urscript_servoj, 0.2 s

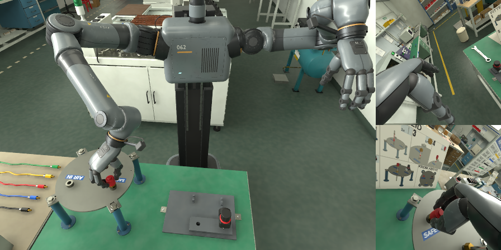R joints 101 77 -113 104 -113 71 -71, 550 -319 201, 1 1 -100, 55 -83 -1, 19, tips 17 28 123, 25 63 124, 6 64 124, -13 40 63. L joints 20 92 14 125 87 -87 40, 497 340 472, 0 0 -100, -100 0 0, 96, tips 17 13 122, 29 -106 123, 6 -107 125, -18 -107 121. Torso joints 716. Base. Camera 989 -85 802, -76 3 -65, 5 100 -1
servoj([1.7565, 1.3517, -1.9742, 1.8153, -1.9741, 1.2477, -1.2313]) # right
rq_move(205) # right
set_thumb([0.017, 0.028, 0.123]) # right
set_index([0.025, 0.063, 0.124]) # right
set_middle([0.006, 0.064, 0.124]) # right
set_ring([-0.013, 0.040, 0.063]) # right
servoj([0.3417, 1.5993, 0.2422, 2.1750, 1.5116, -1.5207, 0.7041]) # left
rq_move(0) # left
set_thumb([0.017, 0.013, 0.122]) # left
set_index([0.029, -0.106, 0.123]) # left
set_middle([0.006, -0.107, 0.125]) # left
set_ring([-0.018, -0.107, 0.121]) # left
set_torso([0.716])
set_base([0.000, 0.000, 0.0000])

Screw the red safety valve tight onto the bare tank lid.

servoj([1.7125, 1.2137, -1.9313, 1.6418, -1.8123, 1.4800, -0.9387]) # right
rq_move(245) # right
set_thumb([0.019, 0.052, 0.115]) # right
set_index([0.024, 0.051, 0.121]) # right
set_middle([0.006, 0.052, 0.120]) # right
set_ring([-0.013, 0.040, 0.060]) # right
servoj([0.3456, 1.6017, 0.2401, 2.1775, 1.5140, -1.5212, 0.7080]) # left
set_base([0.000, 0.000, -0.0007])
